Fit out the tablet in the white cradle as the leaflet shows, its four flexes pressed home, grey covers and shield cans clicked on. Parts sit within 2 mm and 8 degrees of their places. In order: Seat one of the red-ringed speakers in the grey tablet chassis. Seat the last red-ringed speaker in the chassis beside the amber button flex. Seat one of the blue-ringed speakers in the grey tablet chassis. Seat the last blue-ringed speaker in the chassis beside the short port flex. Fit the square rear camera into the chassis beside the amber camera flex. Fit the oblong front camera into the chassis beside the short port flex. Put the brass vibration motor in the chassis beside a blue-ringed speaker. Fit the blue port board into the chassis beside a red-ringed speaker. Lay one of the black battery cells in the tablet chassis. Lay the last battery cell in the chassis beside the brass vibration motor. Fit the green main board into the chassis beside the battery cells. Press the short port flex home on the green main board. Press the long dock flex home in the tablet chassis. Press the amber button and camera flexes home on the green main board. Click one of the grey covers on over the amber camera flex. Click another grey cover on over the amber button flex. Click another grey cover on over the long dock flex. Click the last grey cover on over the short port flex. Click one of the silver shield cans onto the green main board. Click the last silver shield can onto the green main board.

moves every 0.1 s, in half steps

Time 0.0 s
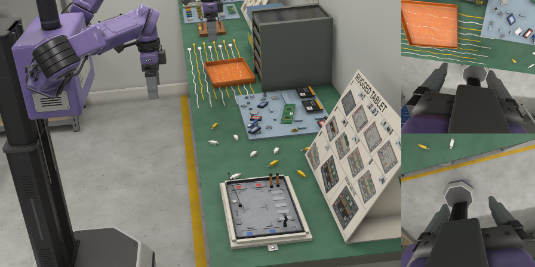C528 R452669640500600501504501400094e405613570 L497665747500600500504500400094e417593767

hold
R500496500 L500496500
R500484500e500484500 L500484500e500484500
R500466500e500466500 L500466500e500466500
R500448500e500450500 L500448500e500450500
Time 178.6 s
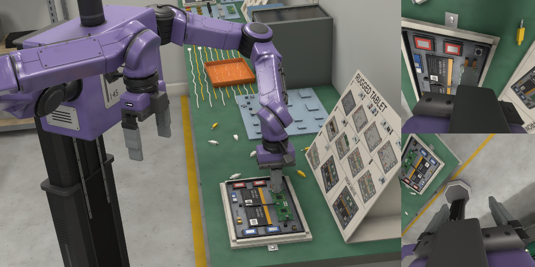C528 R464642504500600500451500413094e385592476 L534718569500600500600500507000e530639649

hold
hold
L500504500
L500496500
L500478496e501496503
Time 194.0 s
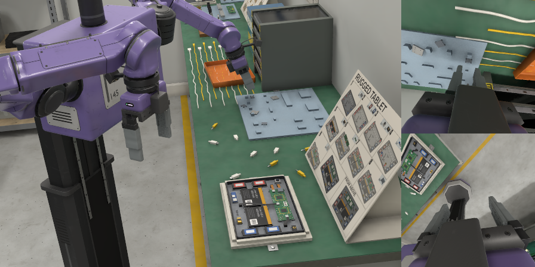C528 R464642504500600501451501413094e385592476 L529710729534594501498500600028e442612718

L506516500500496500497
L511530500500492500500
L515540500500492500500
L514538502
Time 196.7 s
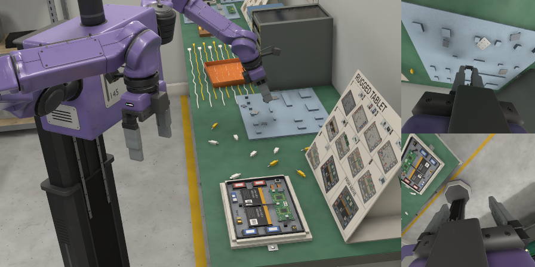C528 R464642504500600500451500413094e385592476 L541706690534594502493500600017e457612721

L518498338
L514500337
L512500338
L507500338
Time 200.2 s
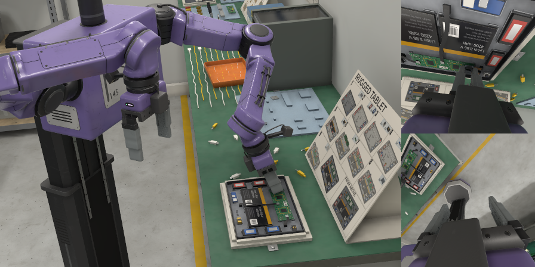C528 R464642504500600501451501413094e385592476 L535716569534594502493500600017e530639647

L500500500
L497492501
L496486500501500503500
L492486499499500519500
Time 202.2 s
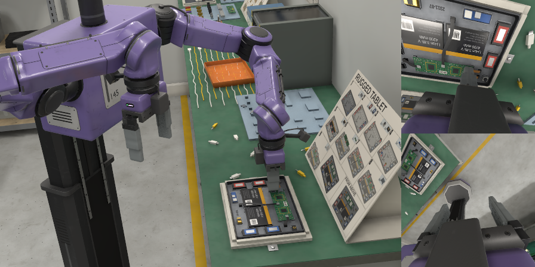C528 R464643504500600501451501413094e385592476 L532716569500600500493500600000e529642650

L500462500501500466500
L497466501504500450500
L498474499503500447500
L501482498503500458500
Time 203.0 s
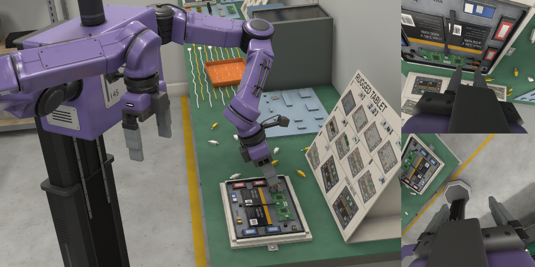C528 R464642504500600501451500413094e385592476 L532709569534594502493500600030e531636647

hold
hold
hold
L497502501499500491500
L494504500503498477500
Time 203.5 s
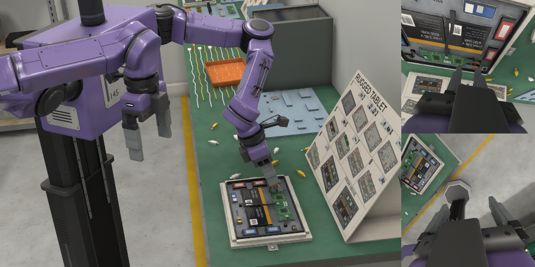C528 R464643504500600501451501413094e385592476 L532709568534594502493500600030e531636646

L485506500505496452500
L479508498507496431497
L477506497506496424500
L482504497503498430500
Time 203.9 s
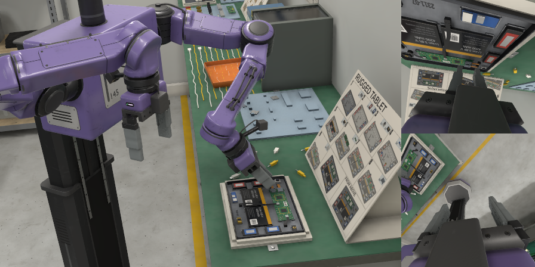C528 R464642504500600500451500413094e385592476 L529710568562578507491499600027e529633634

L486502496502498444500
L492502499502498460500
L494502500501498477500
L497500501501500487500
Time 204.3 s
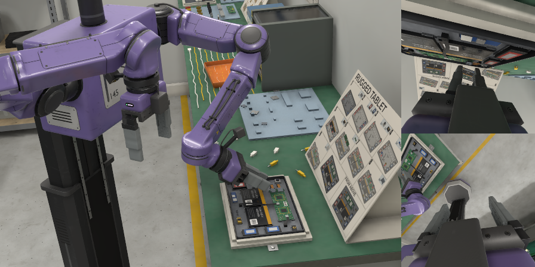C528 R464643504500600500451500413094e385592476 L528711568579560508490500599027e525632620

hold
L500500500501500498500
hold
hold
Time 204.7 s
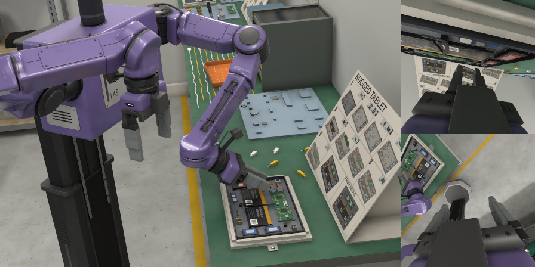C528 R464642504500600501451501413094e385592476 L527711568582557508490500599027e525632618

hold
L514510502500500500497
L526518505
L533522505
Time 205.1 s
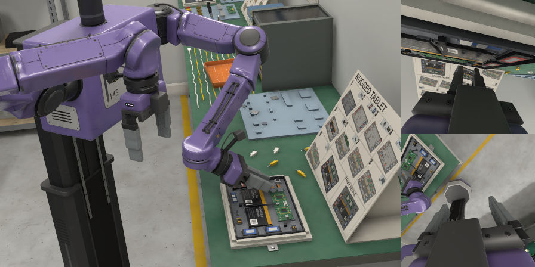C528 R464643504500600501451501413094e385592476 L530713568582557509490500599024e525632619

L528520505
L518514503
hold
hold
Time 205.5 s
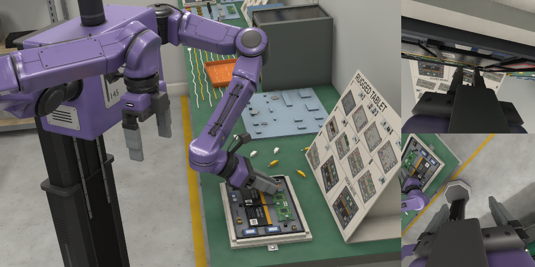C528 R464643504500600501451501413094e385592476 L533715569582557509490500599024e525634621

hold
L500500500500500500491
hold
hold
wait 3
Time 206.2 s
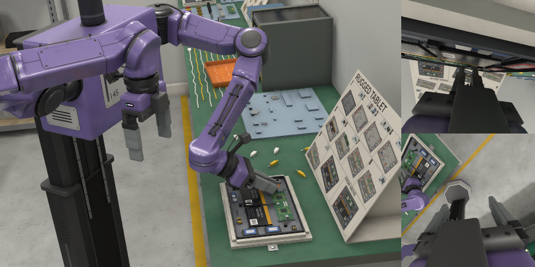C528 R464643504500600501451501413094e385592476 L533715569582557509490500599017e525634621

L499480497498500499500
L502462501500500500500
L507450535520508515500
L512454581547520533500
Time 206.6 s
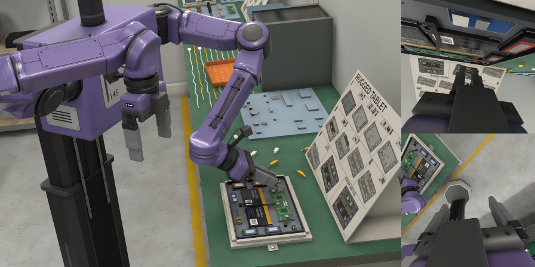C528 R464643504500600501451501413094e385592476 L533709571580560510492494600017e527631623

L517466624570534551500
L519478651581544565500
L520490665585550572500
L517496666580554577500
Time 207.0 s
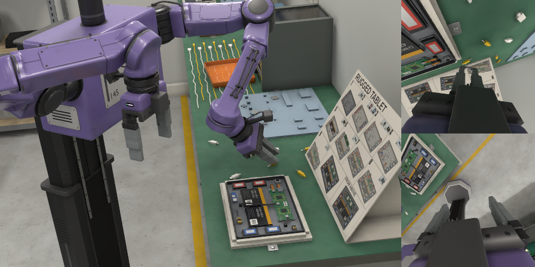C528 R464642504500600501451501413094e385592476 L536706592562575521519459589017e532619644

L515500665574558581500
L516500663568560585500e478460634
L518500664562562589500e470466622
L518502664556562593500e467472610
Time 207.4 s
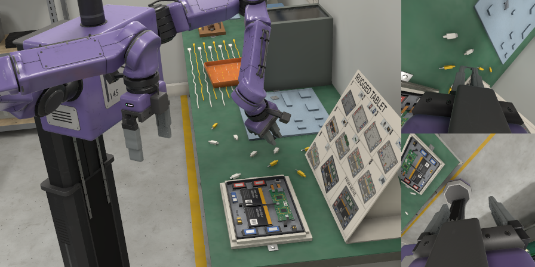C528 R464643504500600501451501413094e385592476 L539706622530586540572451549017e529612667

L519508662548562596500
L517520655541560593500
L514538627531548580500
L511554598522536561500
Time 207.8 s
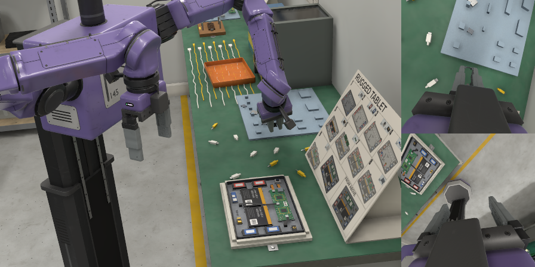C528 R464642504500600501451501413094e385592476 L542710645502584554598488515017e525610678

L508556560512522538500
L504548532
L501532513503504508500
L500518504
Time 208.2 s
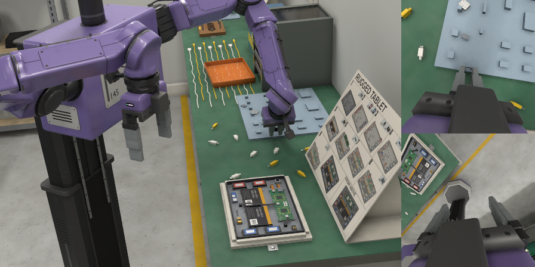C528 R464643504500600501451501413094e385592476 L543717651496582557600500508017e526613677

hold
hold
hold
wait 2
L500504500
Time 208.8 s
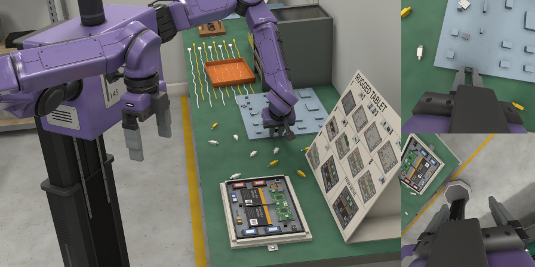C528 R464643504500600501451501413094e385592476 L543718651496582558600500508017e526613676

L500510500
L500512500
L500512500
L500508500
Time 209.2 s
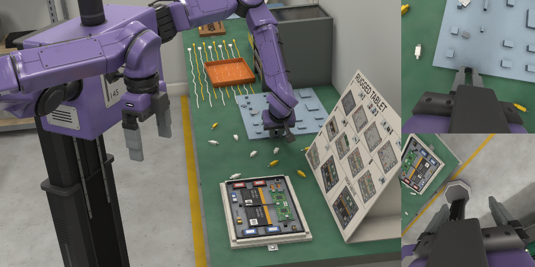C528 R464643504500600501451501413094e385592476 L543720651496582558600500508017e527614675

L498506499500500500509
hold
hold
hold
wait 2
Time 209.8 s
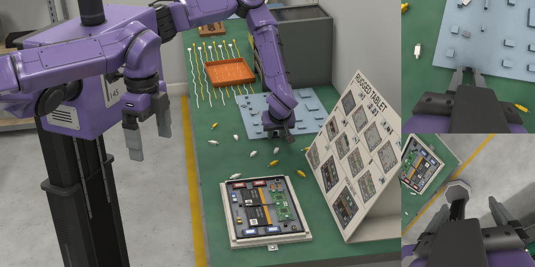C528 R464643504500600501451501413094e385592476 L542720651496582558600500508026e527615675

L500490504487500499500
L500482506475500498500
L500482511460500498500
L497490512449500498500
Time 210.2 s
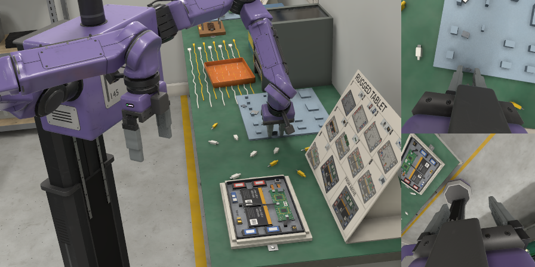C528 R464643504500600501451501413094e385592476 L542718652496589545600500508026e523614684

L499496513441500495500
L497500512437500495500
L498502510437500495500
L498502510437500495500
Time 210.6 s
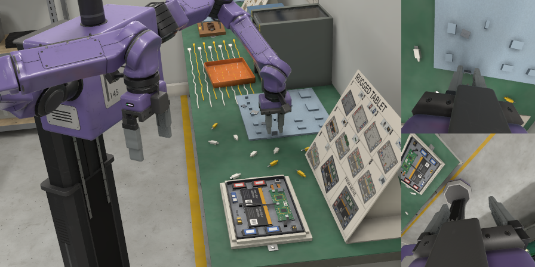C528 R464642504500600501451501413094e385592476 L542718654499599511600501508026e503622707

L497504512440500494500
L499504513441500495500
L500508511452500495500
L501510509465500496500
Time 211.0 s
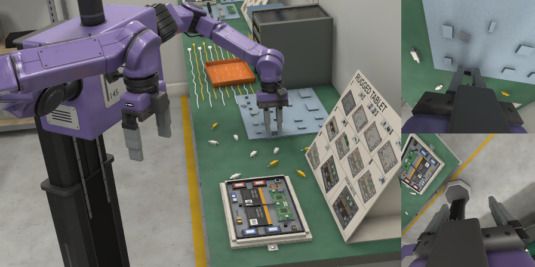C528 R464642504500600501451501413094e385592476 L542718656502598480600500507026e480637716

hold
L501504503492498499488
L500502500
hold
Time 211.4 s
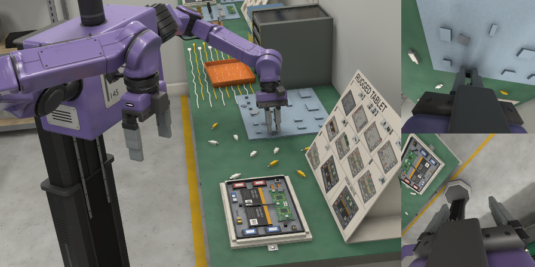C528 R464643504500600501451501413094e385592476 L542719656502597475600500508017e476640717

hold
hold
hold
L499492502513500501500
L499484502529502503500
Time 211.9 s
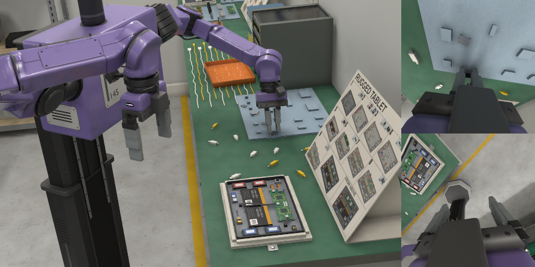C528 R464642504500600500451500413094e385592476 L542719656502597478600500508017e476639717

L500482504546502504500
L502484505561500504500
L500490506568500505500
L500492506572500504500
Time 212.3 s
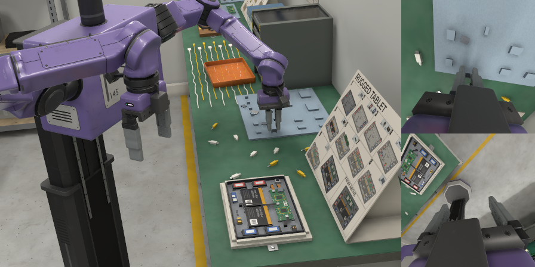C528 R464642504500600500451500413094e385592476 L542717657499599510600500507017e492630713

L501494509572500504500e650412396
L501494509574500505500e642424373
L499494508572500504500e625444357
L500496504570500503500e609464348
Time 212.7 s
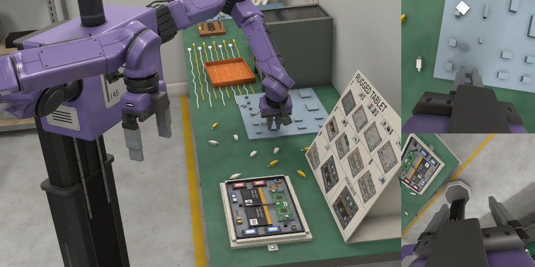C528 R464643504500600500451500413094e385592476 L542716659496589545600500508017e515616695

L500502504559500503500
L499508502547500502500
L499510497528500501500
L500508496
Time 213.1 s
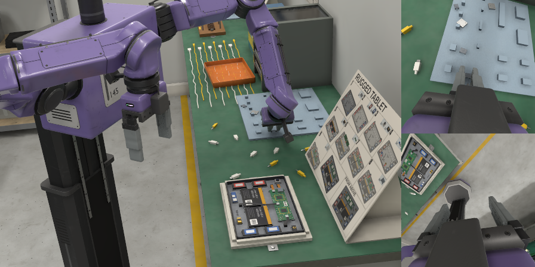C528 R464643504500600501451500413094e385591475 L542717659495571570600500508017e527615675

L500506496
L500506496
L500506496499502502500
L500506496
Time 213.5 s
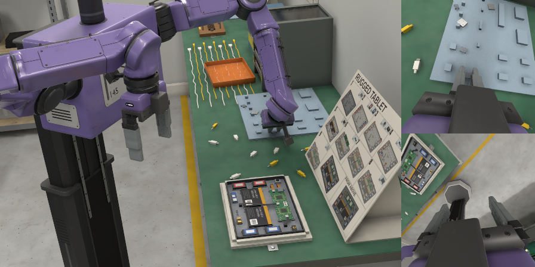C528 R464643504500600500451500413094e385591475 L542718659495570571600500508017e528616673

hold
L499502497500500500508
hold
hold
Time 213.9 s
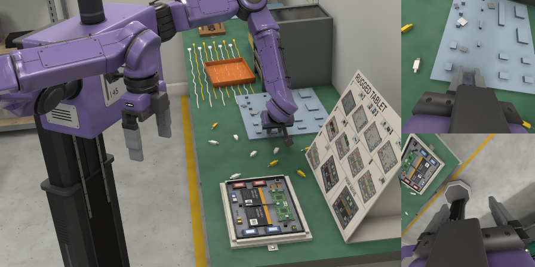C528 R464643504500600501451501413094e385591475 L542718658495570571600500507025e528616672

hold
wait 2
L502486486
L502468468
L502448453491500501500
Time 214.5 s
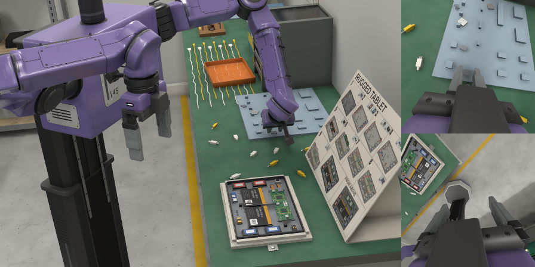C528 R464642504500600500451500413094e385591475 L542716656495570571600500507025e528615671

L502440453477500499503
L502456486451500497500
L500478520432500495500
L496502535436500497500
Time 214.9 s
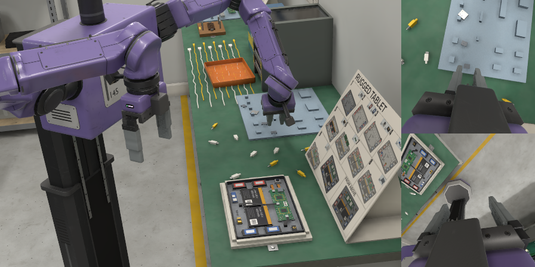C528 R464643504500600501451501413094e385591475 L543708654496587549600500508028e521611686

L495514528451500497500e412534617
L496514514473500497500
L499508502
L499504497
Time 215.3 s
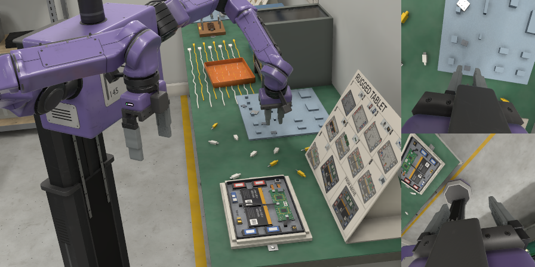C528 R464642504500600500451500413094e385591475 L542710656498594534600500507028e510616701

hold
hold
hold
hold
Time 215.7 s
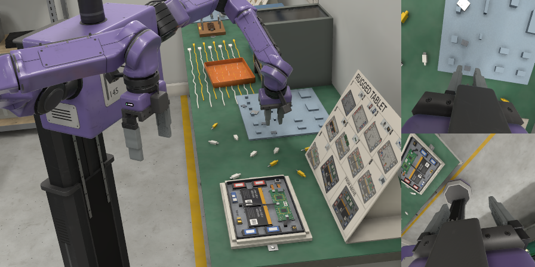C528 R464642504500600500451500413094e385591475 L542710656498594534600500507028e509616701

hold
hold
hold
hold
